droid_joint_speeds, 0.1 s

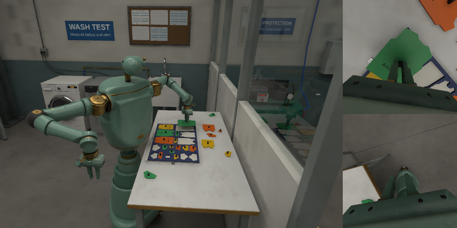R joints 73 99 -82 126 112 -92 -68, 299 -446 124, 0 0 -100, -83 -56 0, 26. L joints 91 121 -113 129 96 -81 -78, 180 509 65, 0 2 -100, 93 -37 -1, 11. Torso joints 367. Base. Camera 1139 -856 827, -59 71 -39, 77 64 1

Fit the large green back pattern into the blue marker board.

[0.00, 0.01, 0.00, 0.00, 0.00, 0.01, -0.01, 0.76, -0.01, -0.15, -0.25, 0.01, -0.29, 0.21, 0.14, 1.00, 0.001, 0.000, 0.000, 0.00]
